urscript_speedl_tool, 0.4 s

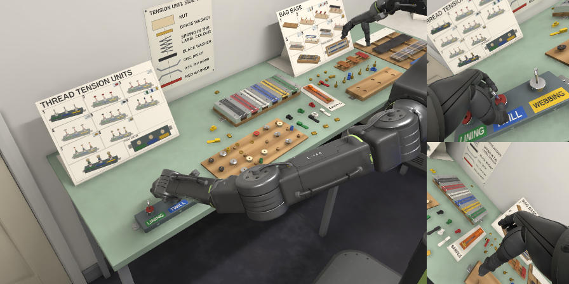R 492 642 1287, 0 100 0, -72 0 69, 81, tips 13 -10 103, 18 89 104, 3 90 105, -11 90 102, -24 88 86. L -166 888 782, 18 97 18, 67 1 -75, 16, tips 14 -20 91, 14 -60 92, 5 -37 62, -8 -34 55, -17 -32 48. Base. Camera 933, -3 65 76, 100 4 0

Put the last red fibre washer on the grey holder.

speedl(in_tool([0.000, 0.000, 0.000, 0.00, 0.00, 0.00]), a=5) # right
rq_move(0) # right
set_thumb([0.000, 0.000, 0.000]) # right
set_index([0.000, 0.000, 0.000]) # right
set_middle([0.000, 0.000, 0.000]) # right
set_ring([0.000, 0.000, 0.000]) # right
set_little([0.000, 0.000, 0.000]) # right
speedl(in_tool([0.108, -0.009, -0.102, -0.01, -0.01, 0.03]), a=5) # left
rq_move(198) # left
set_thumb([0.000, 0.005, 0.000]) # left
set_index([0.000, -0.002, 0.000]) # left
set_middle([0.000, 0.000, 0.000]) # left
set_ring([0.000, 0.000, 0.000]) # left
set_little([0.001, 0.001, 0.002]) # left
set_base([0.000, 0.000, 0.000])
